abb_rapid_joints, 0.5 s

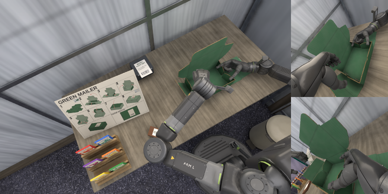R joints 24 41 -39 82 141 -36 -13, 493 -124 73, -10 99 -11, 100 10 -1, 62, tips 20 -8 124, 15 94 127, 6 44 74, -10 41 66, -21 39 60. L joints 70 42 -66 117 58 -71 34, 456 75 182, 5 -4 -100, -79 61 -7, 61, tips 15 -9 125, 21 -85 125, 4 -85 125, -13 -86 122, -28 -87 109. Torso joints 342. Base. Camera 178 430 1008, 39 -8 -92, -44 -89 -11
T_ROB_R: MoveAbsJ [24.2,41.0,-39.2,81.7,141.4,-35.9,-12.6], vmax, fine, tool0;
T_ROB_R: g_MoveTo 61.7;
T_ROB_R: Set_thumb [19.7,-7.9,123.6];
T_ROB_R: Set_index [15.2,93.9,126.8];
T_ROB_R: Set_middle [6.3,43.8,74.4];
T_ROB_R: Set_ring [-9.8,40.7,66.4];
T_ROB_R: Set_little [-21.3,38.9,59.9];
T_ROB_L: MoveAbsJ [70.1,41.8,-65.8,116.9,58.4,-71.0,33.7], vmax, fine, tool0;
T_ROB_L: g_MoveTo 60.7;
T_ROB_L: Set_thumb [14.7,-9.1,124.5];
T_ROB_L: Set_index [20.8,-85.0,125.2];
T_ROB_L: Set_middle [4.2,-84.8,125.5];
T_ROB_L: Set_ring [-12.7,-85.7,121.7];
T_ROB_L: Set_little [-27.7,-87.3,109.4];
Set_torso [342.4];
Set_base [0.0,0.0,0.0];

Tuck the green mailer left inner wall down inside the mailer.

T_ROB_R: MoveAbsJ [23.1,40.0,-38.3,80.8,141.7,-36.7,-14.8], vmax, fine, tool0;
T_ROB_R: g_MoveTo 61.3;
T_ROB_R: Set_thumb [3.6,-6.2,122.1];
T_ROB_R: Set_index [13.9,98.6,125.4];
T_ROB_R: Set_middle [6.1,43.7,73.7];
T_ROB_R: Set_ring [-9.8,40.7,65.8];
T_ROB_R: Set_little [-21.2,38.9,60.0];
T_ROB_L: MoveAbsJ [70.1,41.3,-66.0,116.4,58.2,-71.1,33.8], vmax, fine, tool0;
T_ROB_L: g_MoveTo 60.9;
T_ROB_L: Set_thumb [14.4,-8.4,124.6];
T_ROB_L: Set_index [20.8,-85.2,125.6];
T_ROB_L: Set_ring [-12.7,-85.6,121.7];
T_ROB_L: Set_little [-27.7,-87.7,109.6];
Set_base [0.1,0.1,0.0];
